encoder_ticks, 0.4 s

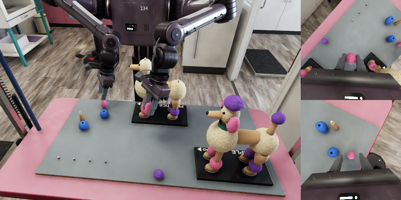R joints 119 18 -132 122 -66 0 66, 397 -159 98, 15 -27 -95, -87 -50 0, 51. L joints 108 30 -109 83 -63 16 -86, 604 97 202, 19 -25 -95, -80 -60 0, 30. Torso joints 762. Base. Camera 1154 152 703, -77 -7 -63, -9 100 0
3398,2248,546,3439,1300,2051,2802,51,3277,2390,810,2995,1329,2228,1069,30,762,0,0,2048

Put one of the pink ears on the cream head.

3398,2248,546,3440,1300,2050,2802,51,3441,2434,832,3202,1217,2196,1559,15,762,0,0,2048
